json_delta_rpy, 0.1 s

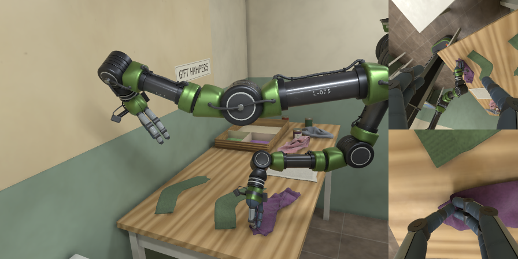R 504 86 805, 0 7 -100, 1 -100 -7, 0, tips 0 -6 145, 12 7 147, -12 6 147. L 716 330 1217, -42 -21 -88, 76 -62 -21, 100, tips 0 59 145, 12 -58 147, -12 -58 147. Base. Camera 163 1040 1500, 49 -82 -29, -87 -49 -8

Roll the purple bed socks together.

{"right": {"grip": 0.23, "thumb": {"thumb_x": 0.0, "thumb_y": -11.1, "thumb_z": 0.9}, "index": {"index_x": 0.0, "index_y": 9.1, "index_z": 0.9}, "middle": {"middle_x": 0.0, "middle_y": 11.2, "middle_z": 0.9}}}
